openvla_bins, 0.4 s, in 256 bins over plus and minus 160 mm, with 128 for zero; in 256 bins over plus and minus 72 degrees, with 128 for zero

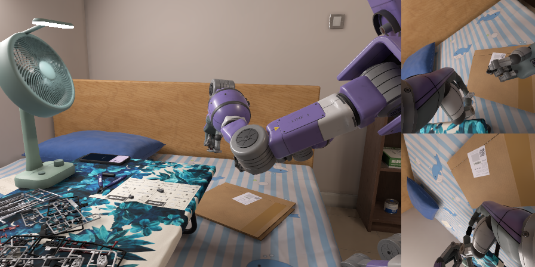R 122 76 1117, -95 -29 9, -23 87 43, 15, tips 17 26 107, 17 67 108, 6 44 68, -10 41 60. L 49 70 1073, -10 99 -12, 13 -11 -99, 1, tips 18 -35 106, 19 -57 108, 7 -44 68, -10 -42 60. Camera 563, 1 -97 -24

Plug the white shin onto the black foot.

128 128 128 128 128 128 28 128 128 128 128 128 128 128 128 128 128 128 128 153 138 151 123 117 130 0 128 127 128 128 129 128 128 128 127 128 128 127
